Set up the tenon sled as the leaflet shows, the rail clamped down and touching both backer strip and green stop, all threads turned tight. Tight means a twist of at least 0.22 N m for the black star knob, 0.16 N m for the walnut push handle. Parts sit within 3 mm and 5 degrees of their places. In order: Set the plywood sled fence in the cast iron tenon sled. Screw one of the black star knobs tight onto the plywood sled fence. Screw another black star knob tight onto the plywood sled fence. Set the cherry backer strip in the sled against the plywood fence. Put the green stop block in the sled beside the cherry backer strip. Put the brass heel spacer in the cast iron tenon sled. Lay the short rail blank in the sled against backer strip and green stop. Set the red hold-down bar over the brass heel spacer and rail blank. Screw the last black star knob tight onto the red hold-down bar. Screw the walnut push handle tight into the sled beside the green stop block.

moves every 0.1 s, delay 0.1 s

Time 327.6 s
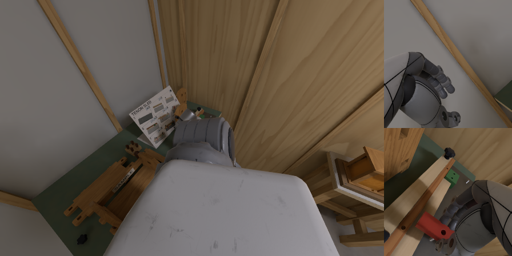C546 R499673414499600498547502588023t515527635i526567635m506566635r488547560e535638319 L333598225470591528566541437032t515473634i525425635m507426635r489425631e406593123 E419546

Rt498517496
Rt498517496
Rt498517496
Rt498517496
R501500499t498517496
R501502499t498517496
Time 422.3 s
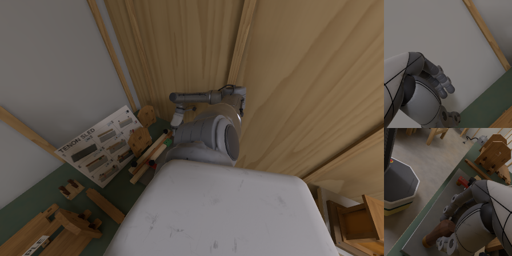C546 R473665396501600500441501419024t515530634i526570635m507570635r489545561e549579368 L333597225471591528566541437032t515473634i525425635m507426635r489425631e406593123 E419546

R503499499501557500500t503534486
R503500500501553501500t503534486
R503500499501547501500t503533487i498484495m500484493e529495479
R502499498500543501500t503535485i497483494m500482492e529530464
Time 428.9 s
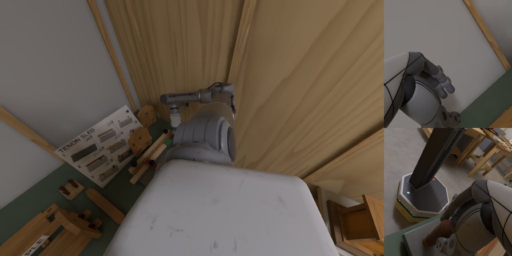C546 R473666396500600500511500401024t515531633i526570634m506571634r489543568e531579376 L333597225471591528566541437032t515473634i525425635m507426635r489425631e406593122 E419546

Rt504537484r500500497
Rt504538483r500500497
Rt504538483i498483494r500501497
R501498498500507500500t504538483r500501497
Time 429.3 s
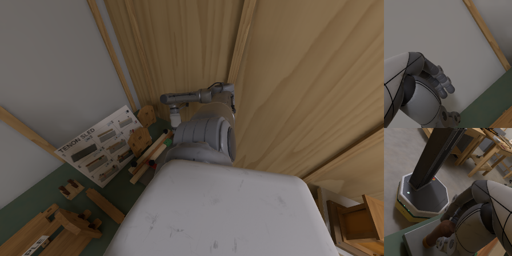C546 R473665396500600500511500401024t515530633i525569634m506570634r489544564e531579376 L333597225471591528566541437032t515473634i525425635m507426635r489425631e406593123 E419546

R501498498500519500500t504538483
R501499498500533501500t503538483r500501498
R501499498501546501500t503538483
R502499498501553500500t503538483r500501499e541496482
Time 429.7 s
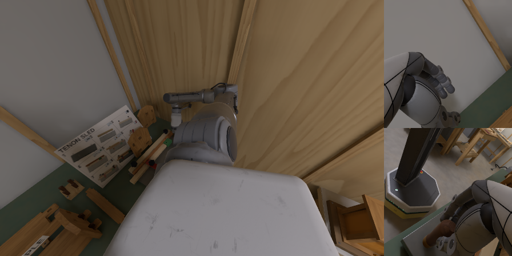C546 R473665396500600500485500401023t515530633i526569634m506571634r489545562e536579374 L333597225471591528566541437032t515473634i525425635m507426635r489425631e407593123 E419546

R502499498500556500500t503538484r500502499
R501499499500556501500t503538483
R502499499501556501500t503538483e541485478
R503499500501553501500t503538483
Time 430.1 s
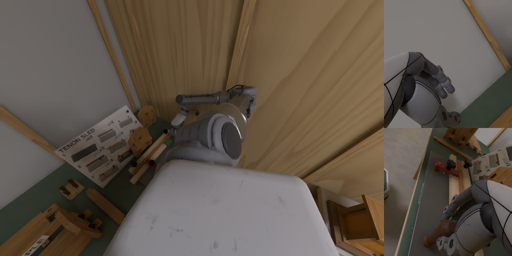C546 R473666396501600500419501442023t515531633i525569634m506571634r489547560e553578366 L333598225471591528566541437032t515473634i525425635m507426635r489425631e406593123 E419546

R502499500501547501500t503537484e527490482
R502499499501542501500t503537484e528524468
R501499499501542501500t502537484e527562449
R502499499501545501500t502537484
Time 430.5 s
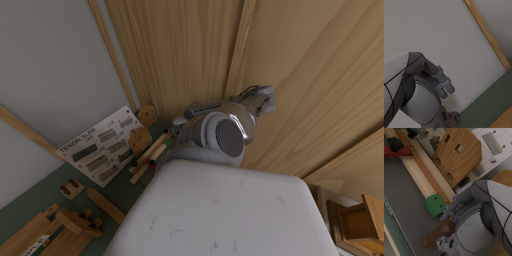C546 R473666397501600499400501508023t515531633i526570635m506571634r489547560e566576358 L333598225471591528566541437032t515473634i525425635m507426635r489425631e406593124 E419546

R502499499502548500500t502537484
R501499499502552499500t502536484
R501499499501555499500t502536484
R502499500501557500500t502536484e441575453
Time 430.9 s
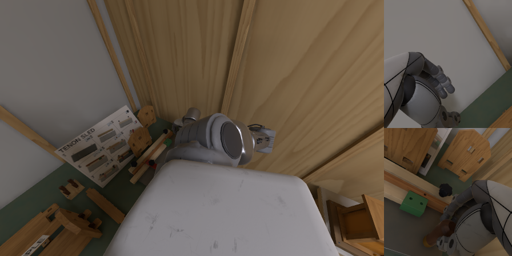C546 R472666396500600499428501570023t515531633i526570635m506571635r489547560e566611333 L333597225471591528566541437032t515473634i525425635m507426635r489425631e406593123 E419546

R502499500501557499500t502536484
R502499499500557498500t502537484
R502499499500553498500t502536484
R503499499500543498500t502536484
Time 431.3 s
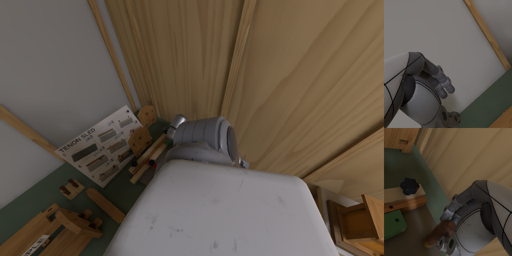C546 R473666397499600500513501599023t515531633i526570635m506571635r489547560e533640316 L333598225471591528566541437032t515473634i525425635m507426635r489425631e407593124 E419546

R503499499500533498500t502536484
R503499498500525499500t501535485i497483494
R503499498500517499500t501535485m500482492
Rt501536484i497482494m499481492
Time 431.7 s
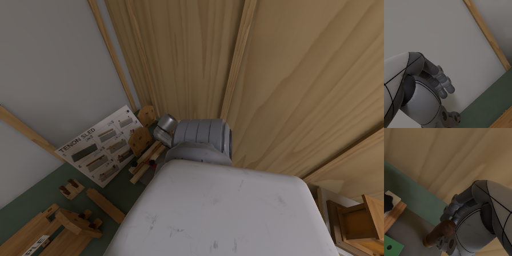C546 R473666397499600500552500586023t515531633i526570635m506571635r489547560e520644315 L333598225471591528566541437032t515473634i525425635m507426635r489425631e407593123 E419546

R503499498499502499500t501536484
Rt501536484
Rt501536484
Rt500523493i498489497m501488496
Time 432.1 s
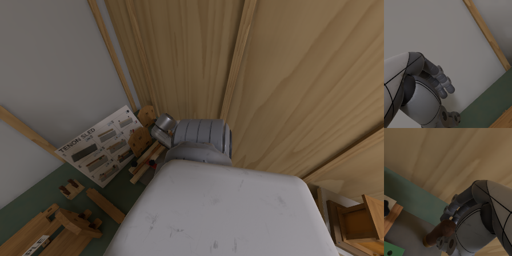C546 R473666397500600500558500582023t515531633i526570635m506571635r489547560e517645316 L333598225471591528566541437032t515473634i525425635m507426635r489425631e407593123 E419546

Rt500504499i500498499m500498499
Rt500499500i500501500m500501500
hold
Rt500500499m500501500
Rt500500499i499500500
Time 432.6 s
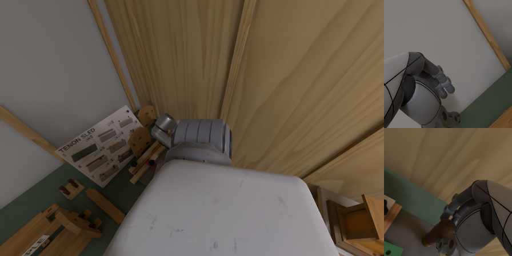C546 R473666396500600499558500582028t515528633i526573635m506573635r489547560e516645316 L333597225470591528566541437032t515473634i525425635m507426635r489425631e406593123 E419546

Rt500497500i500503500m500504500
Rt499492500i500508500m500508500r500498504
Rt499491501i500510500m501507500r500499505
Rt499495500i500506500r500499506
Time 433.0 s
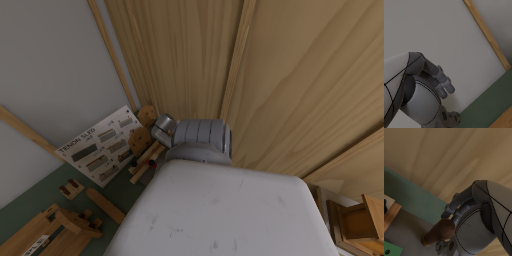C546 R473666396500600499558500582042t514522633i526580635m506580635r489546563e516645316 L333598225471591528566541437032t515473634i525425635m507426635r489425631e406593123 E419546

Rt500499500i500501500r500499506
Rt500501500i500498500r500499505
R501499500500496500500r500498504
R501499500500484500500e522495501
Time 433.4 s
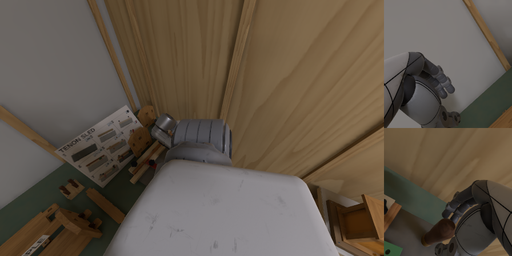C546 R473666397500600499556500583044t514521634i526581635m507581635r489544570e517644316 L333598225471591528566541437032t515473634i525425635m507426635r489425631e406593123 E419546

R501499499500470500500
R502499499500456501500r500500501e559482502
R502499499500448501500
R503498499500444501500
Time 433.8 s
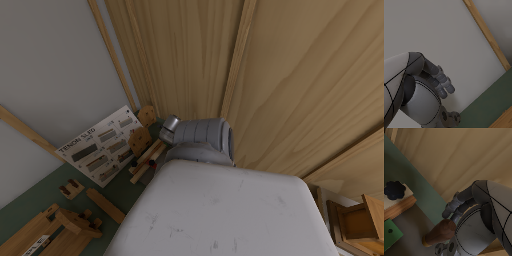C546 R473666397501600500511500599043t514521634i526581635m507581635r489543571e532640317 L333598225471591528566541437032t515473634i525425635m507426635r489425631e406593123 E419546

R502498499500444502500e569450522
R501499499499444502500
R501499499499444502500
R502498499499444502500
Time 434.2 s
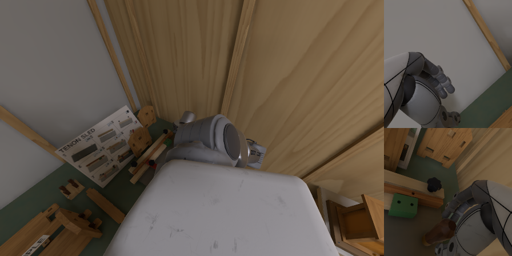C546 R473666397503600500434502575043t514521634i526581635m507581635r489544571e559621327 L333598225471591528566541437032t515473634i525425635m507426635r489425631e406593124 E419546

R502498500499446503500e519406566
R502498500498451502500e497410566
R502498501498456501500e480429556
R501498501499455501500e475476533
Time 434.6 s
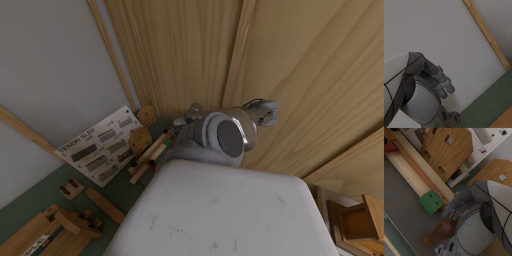C546 R473666396502600501400502502043t514521634i526581635m507581635r489544571e565578357 L332597225470591528566541437032t515473634i525425635m507426635r489425631e406593123 E419546

R500497500499452501500
R499496498498448501500
R499496499498446501500
R499497500499444500500
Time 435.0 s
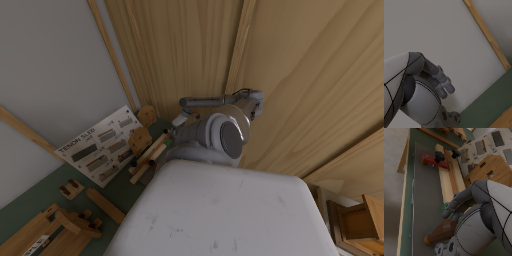C546 R473666396500600501425501434043t514521634i526581635m507581635r489544571e552581366 L333597225470591528566541437032t515473634i525425635m507426635r489425631e406593123 E419546

R499498500499443499500
R499498499499449499500
R499497499499460499500e465497516
R501497499500470499500e472492514
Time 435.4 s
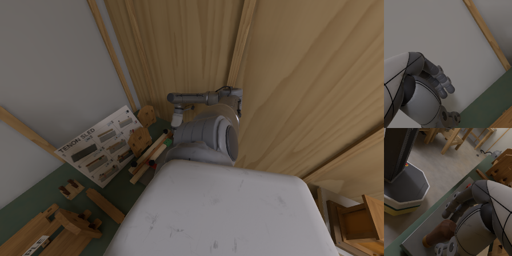C546 R473666396499600500482500402043t514521634i526581635m507581635r489544571e539582372 L333598225471591528566541437032t515473634i525425635m507426635r489425631e406593123 E419546

R502497499500477499500
R501498499500485499500t500502500i500497500m500497500
Rt501506500i500494500m500494500
Rt501509500i500491500m500491500
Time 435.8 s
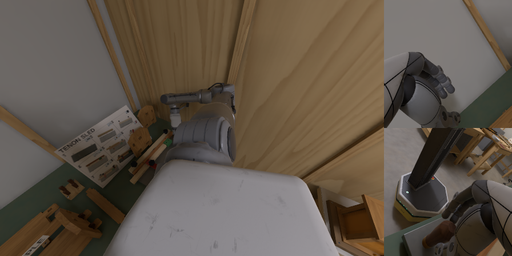C546 R473666397500600500511500401039t514523634i526578635m507578635r489544571e531580376 L333598225470591528566541437032t515473634i525425635m507426635r489425631e406593123 E419546

R501499499500500500500t502510500i500489500m500490500
Rt501509500i500490500m500490500
Rt500505499i499499499m500499499r500500499
Rt502521493i498493497m500492496r500500497
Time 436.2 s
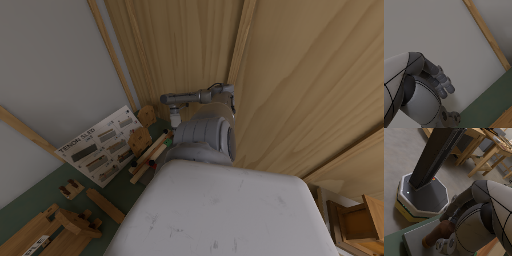C546 R473666397500600500511500401026t515528635i526570636m507571636r489544571e531580376 L333598225471591528566541437032t515473634i525425635m507426635r489425631e406593123 E419546

Rt504536485i497486494m499486492
Rt504538483i498483494m499483492r500500497
Rt504539483i497480493m499480491r500500497
Rt504538484m500480492r500500497
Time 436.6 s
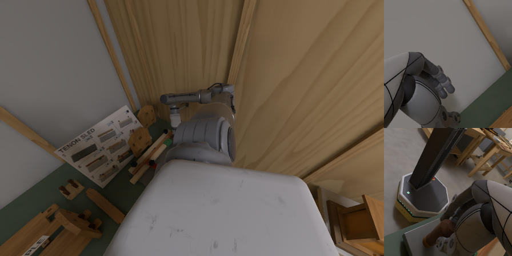C546 R473666397500600500511500401023t515531633i526570635m506571634r489544567e531580376 L333598225471591528566541437032t515473634i525425635m507426635r489425631e406593123 E419546

Rt504538484r500500497
Rt504538483r500500497
R501498498500507500500t504539483r500501497
R501498498500520500500t504539482r500501497
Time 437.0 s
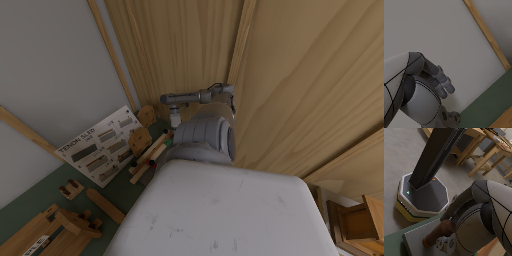C546 R473666397500600500508500400024t515530634i525570635m507571635r489544564e532580376 L333598225471591528566541437032t515473634i525425635m507426635r489425631e406593123 E419546

R501499498500534500500t504539482
R502499498500545500500t504539482r500501498
R502499498501551501500t504539483e540496483
R502499498501553501500t504539483r500501499
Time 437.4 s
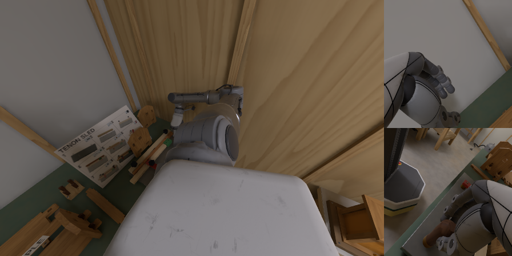C546 R473666396501600500458500409023t515531634i525570635m507571635r489545561e540580373 L333597225471591528566541437032t515473634i525425635m507426635r489425631e406593123 E419546

R502499499500554501500t504539483r499501499
R502499499500554500500t504539483e537488480
R502499500501551500500t504538483
R503499499501544501500t504538483i498481493
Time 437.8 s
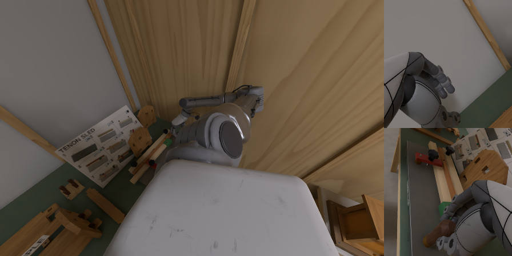C546 R473666397502600500404502474023t515531634i525570635m507571635r488546560e559574364 L333598225471591528566541437032t515473634i525425635m507426635r489425631e406593123 E419546

R503499499501539501500t503538483e525506478
R502499498501540501500t503538483e528545459
R502499498501543501500t503538483
R502499498501545501500t503538483e505586437
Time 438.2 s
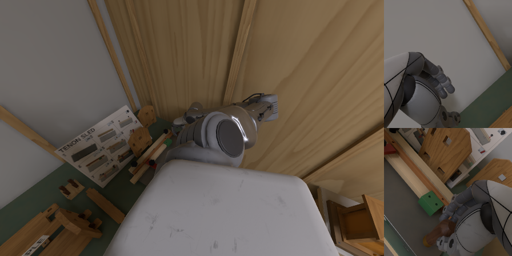C546 R473666396501600499405501533023t515531634i527570635m508571635r488546560e570587348 L333597225471591528566541437032t515473634i525425635m507426635r489425631e406593123 E419546

R501499498501549500500t503538483
R501499498501552499500t503538483m498479490
R501499498501551499500t504538483
R501499499501548499500t504537483
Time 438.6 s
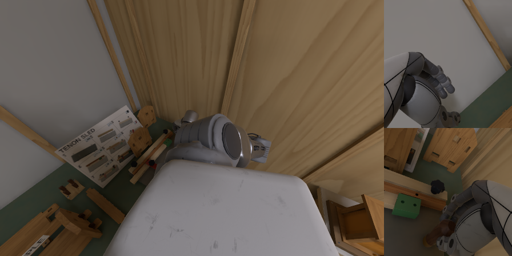C546 R473666396499600499451500587023t515531634i527570635m507571635r488546560e559621325 L333598225471591528566541437032t515473634i525425635m507426635r489425631e406593123 E419546

R502499499501544499500t504538483
R502499499500541498500t504538483m499480491
R502499499500537498500t504538483e452527495
R501499498500533499500t504538483
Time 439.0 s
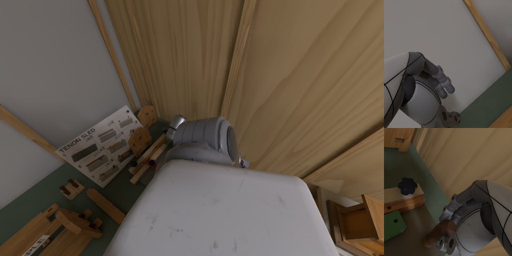C546 R473666397499600500509500600023t515531633i528570635m508571635r488546560e539637318 L333598225471591528566541437032t515473634i525425635m507426635r489425631e407593123 E419546

R501498498500530499500t504538483
R501498499500526499500t504537483
R502498499500522499500t504537483m498479490
R501498498500517499500t504538483
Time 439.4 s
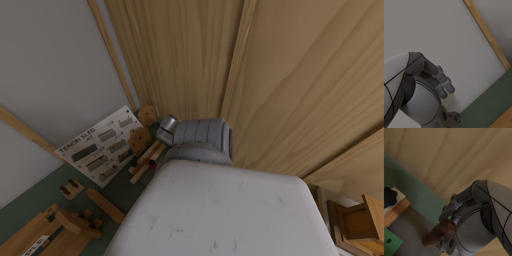C546 R473666396499600500545500589023t515531633i528570635m508571635r488546560e525642317 L333597225471591528566541437032t515473634i525425635m507426635r489425631e406593123 E419546

Rt504538483m498480491e487501504
Rt504538483m498481491
Rt504537483i494480493
R501498499t504537483
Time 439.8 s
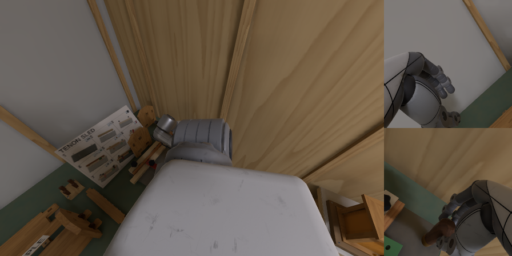C546 R473666396500600500551500586022t515532633i528570635m506570634r488546560e522643317 L333598225470591528566541437032t515473634i525425635m507426635r489425631e406593123 E419546

Rt502524492i496488496m500489495
Rt500504499i500498499m501498499
Rt500499500i501500500m501500500
Ri501500500m501500500
Rt500499500i500501500m500501500
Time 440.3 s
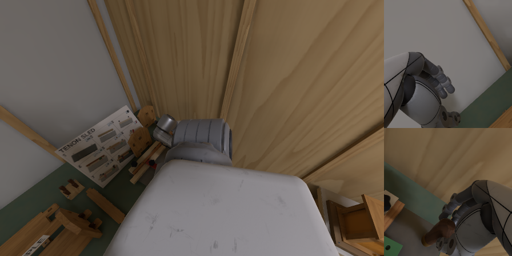C546 R473666396500600500552500586027t515529634i529572635m507572635r488546560e522643318 L333598225471591528566541437032t515473634i525425635m507426635r489425631e406593123 E419546

hold
Rt500497500i500504500m499504500
Rt499492500i499508500m500508500r500498504
Rt499492500i497509500m500510500r501497507
Ri497505500m501506500r501498508
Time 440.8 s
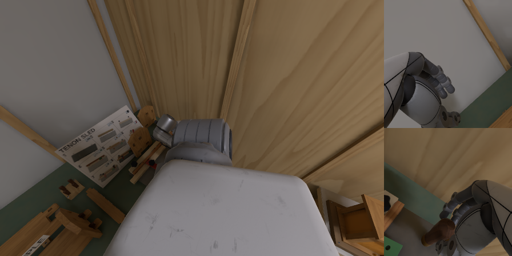C546 R473666396500600500552500586041t514523634i528580635m506580635r489544564e522643318 L333598225471591528566541437032t515473634i525425635m507426635r489425631e406593123 E419546

Ri498501500m501501500r501499506
Ri499499500r500500504
Rr500500503
hold
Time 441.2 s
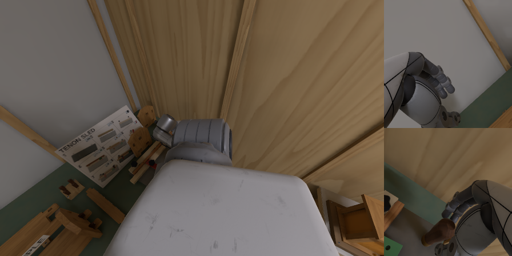C546 R473666396500600500552500586044t514520634i526581635m507581635r489543571e522643318 L333598225471591528566541437032t515473634i525425635m507426635r489425631e406593123 E419546

hold
R501494500
R501486500
R500475500500499500500
R499467501501497501500t500498500i500502500m500502500
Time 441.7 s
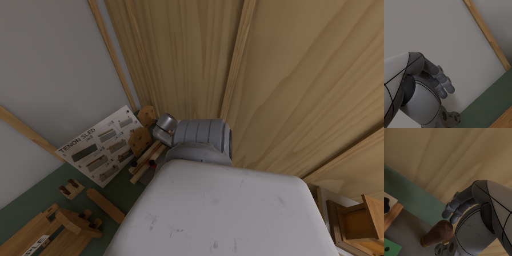C546 R473663396500600500552500586044t514520634i526581635m507581635r489544571e522643319 L333598225471591528566541437032t515473634i525425635m507426635r489425631e406593123 E419546

R496465503504493501500e503494515
R494467506506488501500i500502500m500502500e510492515
R492470507508485501500t499497500i500504500m500504500e513492513
R491472507508484502500t500498500i500502500m500502500e514492511
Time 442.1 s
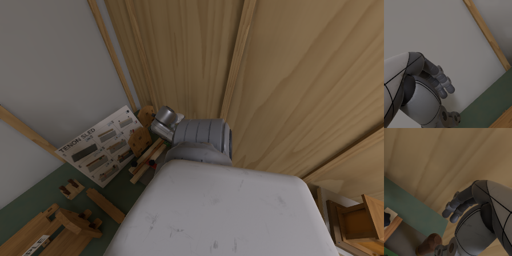C546 R471648399498600506540495592048t513519634i526583635m507583635r489544571e525639325 L333598225471591528566541437032t515473634i525425635m507426635r489425631e406593123 E419546

R491473507508484501500t499495500i500505500m500504500
R491473508509484501500t500498500i500501500m500501500
R492473508509485501500t499496500i500504500m500504500
R492474507509485500500t500499500i500501500m500501500
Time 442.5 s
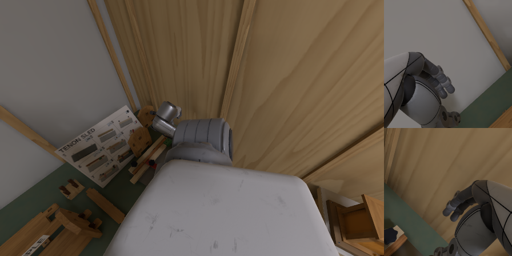C546 R466638402495598517520484597055t513515634i526587635m507586635r489544571e529636329 L333598225471591528566541437032t515473634i525425635m507426635r489425631e406593123 E419546

R492475507509485499500t499496500i500504500m500504500
R493477506508486499500t500499500i500501500m500501500e515488512
R495482504506490500500t499496500i500504500m500504500e512490509
R497488502504494500500t499494500i500506500m500506500
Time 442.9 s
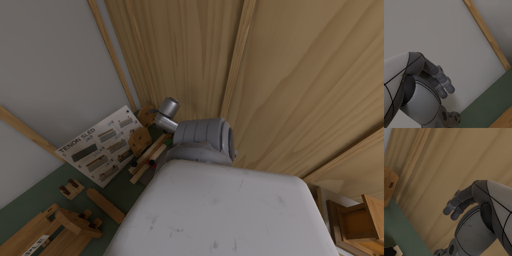C546 R462626406492596528497471596061t512512634i526590635m507590635r489544571e536630335 L333598225471591528566541437032t515473634i525425635m507426635r489425631e406593123 E419546

R499494501
R500498500501499501500
hold
hold
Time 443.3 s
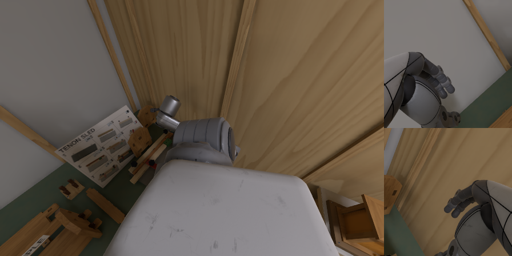C546 R461625407490595531493469595073t511507634i526595635m507595635r489544571e537630335 L333598225471591528566541437032t515473634i525425635m507426635r489425631e406593123 E419546

hold
hold
hold
hold
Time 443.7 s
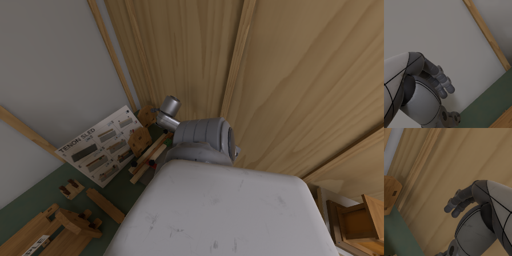C546 R461625407490595531493469595073t511506634i526595635m507595635r489544571e537630335 L333598225471591528566541437032t515473634i525425635m507426635r489425631e406593123 E419546

hold
hold
hold
hold
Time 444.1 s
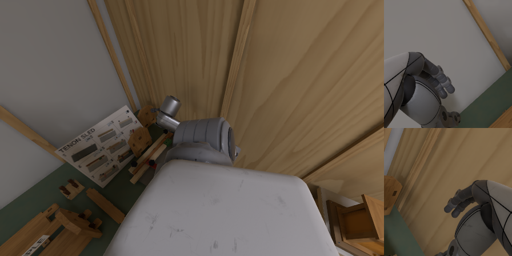C546 R461625407490595531493469595073t511506634i526595635m507595635r489544571e537630335 L333598225471591528566541437032t515473634i525425635m507426635r489425631e406593123 E419546

done
